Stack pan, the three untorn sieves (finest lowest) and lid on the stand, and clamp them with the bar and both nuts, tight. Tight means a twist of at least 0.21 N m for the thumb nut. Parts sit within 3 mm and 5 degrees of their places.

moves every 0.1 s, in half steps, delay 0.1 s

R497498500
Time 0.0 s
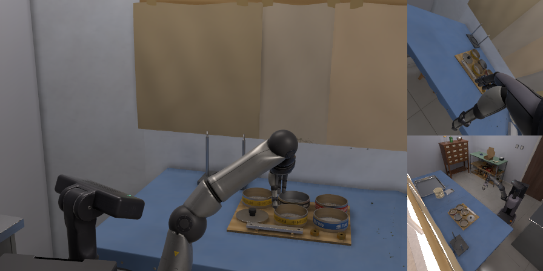C516 R547634559500600500514500599081t513490603i518589604m503590605r489590602e490635523

hold
R497492500e500494500
R498484499e500486500
R498476499e500476500
R498468499e500468500
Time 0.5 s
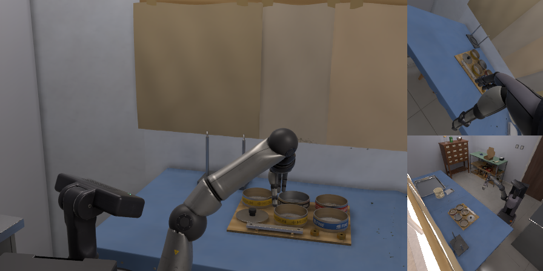C516 R547632559500600500514500599081t513490603i518589604m503590605r489590602e490634523

R497460500e500460500
R497452500e500454500
R497444500e504450498
R499438502e510448495
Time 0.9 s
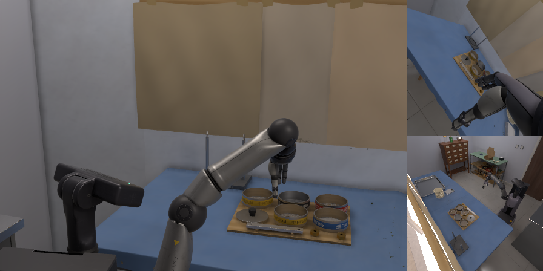C516 R547626559500600500514500599081t513490603i518589604m503590605r489590602e491628523

R500436500e511448496
R498438499e508446497
R497440500e504446498
R497442500e501446498
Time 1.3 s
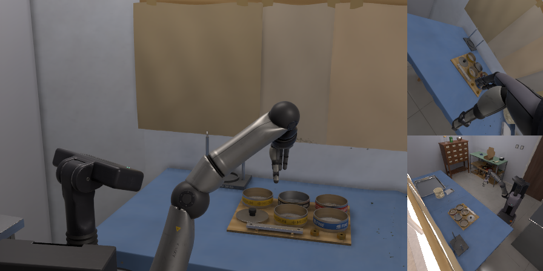C516 R548615559500600500514500599081t513490603i518589604m503590605r489590602e492619522

R497444500e500446500
R497444500e500446500
R497446500e499446502
R497446500e500446500
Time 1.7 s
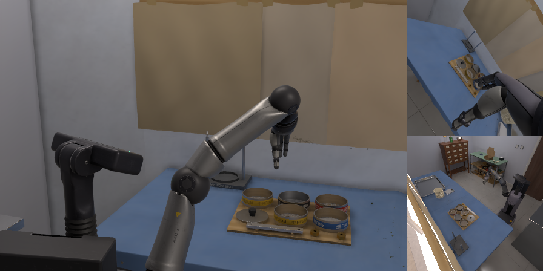C516 R547605559500600500514500599081t513490603i518589604m503590605r489590602e492608522

R498448499e500446500
R498444499e503448500
R497444500e503446500
R499446502e500446500
